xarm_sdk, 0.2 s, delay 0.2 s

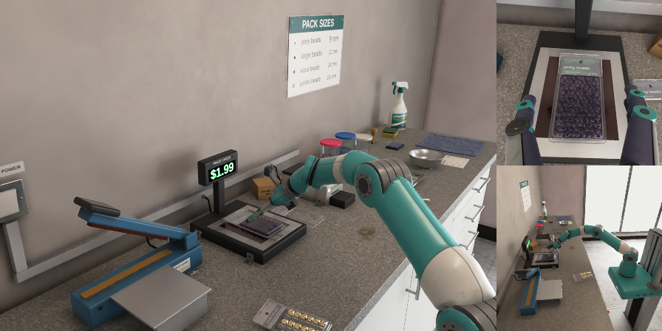R 668 -263 98, 73 -2 -68, 5 -100 8, 106, tips 0 -63 122, 10 63 123, -10 64 122. Camera 17 624 645, 58 -73 -35, -78 -62 0
arm.set_servo_cartesian([668.3, -263.3, 98.5, 173.4, -46.4, 7.6])
arm.set_gripper_position(850)
arm.move_thumb(0.0, -63.3, 122.2)
arm.move_index(9.7, 62.6, 123.3)
arm.move_middle(-9.7, 64.5, 122.2)

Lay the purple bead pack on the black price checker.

arm.set_servo_cartesian([635.8, -262.4, 144.8, 173.9, -45.7, 7.1])
arm.move_thumb(0.0, -63.6, 122.2)
arm.move_index(9.7, 62.9, 123.5)
arm.move_middle(-9.7, 63.3, 123.1)
